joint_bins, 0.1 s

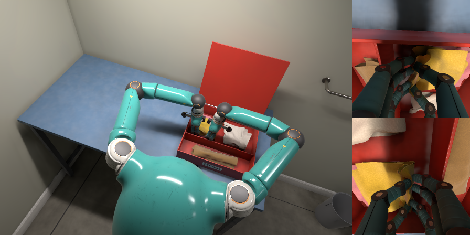R joints 115 57 -87 111 -80 72 77, 449 -69 54, 0 12 -99, -100 -2 -1, 0, tips 0 -8 145, 12 8 145, -12 6 147. L joints 109 45 -75 105 -85 81 83, 449 4 54, 0 -13 -99, 100 0 0, 0, tips 0 12 145, 12 -2 146, -12 0 146. Torso joints 418. Base. Camera -247 -54 1053, 59 15 -79, 34 -94 7

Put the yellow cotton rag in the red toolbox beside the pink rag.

128 127 128 126 131 129 126 0 128 122 130 128 133 129 128 134 130 128 128 128 128 128 128 128 0 128 134 131 128 122 130 128 120 130 128 128 128 128
